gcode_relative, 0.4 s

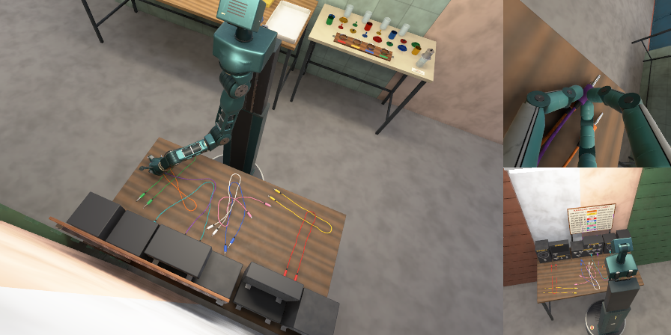R 333 -362 32, -30 -71 -64, -92 4 39, 10, tips 0 -15 152, 8 4 150, -13 8 153. Base. Camera 831 304 1374, -47 -10 -88, -39 91 11

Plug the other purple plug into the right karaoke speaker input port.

G91 G1 X-0.3 Y-1.8 Z-5.3 A-0.8 B0.5 C0.0 S13.3
M100 (thumb) 0.0 -2.5 1.0
M100 (index) 2.0 0.7 -0.1
M100 (middle) -3.0 2.0 0.9
